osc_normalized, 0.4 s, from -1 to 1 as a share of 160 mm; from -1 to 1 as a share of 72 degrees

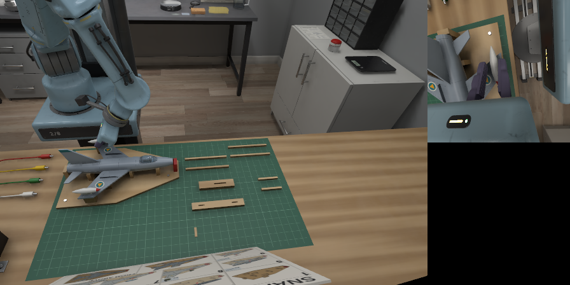R 281 125 62, 0 -61 -79, -100 0 0, 20. Base. Camera 854 354 583, -70 14 -70, 14 99 6

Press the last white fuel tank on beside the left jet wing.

[-0.008, -0.007, -0.005, 0.000, 0.000, 0.000, 0.43, 0.000, 0.000, 0.000]
